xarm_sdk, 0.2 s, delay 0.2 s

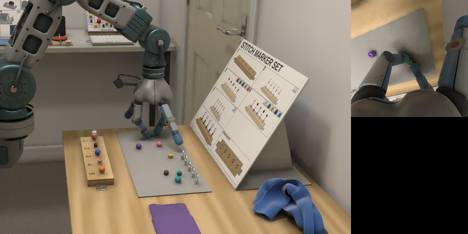R 527 -71 22, 0 0 -100, 92 40 0, 12, tips 0 -15 158, 120 0 142, 0 16 157, -121 0 141. Base. Camera 204 -1452 580, 26 90 -34, 97 -26 4
arm.set_servo_cartesian([527.2, -71.2, 21.6, 179.9, 0.0, 113.3])
arm.set_gripper_position(66)
arm.move_thumb(0.0, -15.2, 157.5)
arm.move_index(119.7, 0.0, 142.1)
arm.move_middle(0.0, 16.2, 157.2)
arm.move_ring(-121.4, 0.0, 140.6)
base.move(0.0, 0.0, 0.0)

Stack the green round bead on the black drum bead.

arm.set_servo_cartesian([475.4, -97.5, 51.2, 179.8, -0.1, 113.3])
arm.set_gripper_position(50)
arm.move_thumb(0.0, -14.5, 156.9)
arm.move_index(120.8, 0.0, 140.9)
arm.move_middle(0.0, 14.1, 156.4)
arm.move_ring(-121.2, 0.0, 140.9)
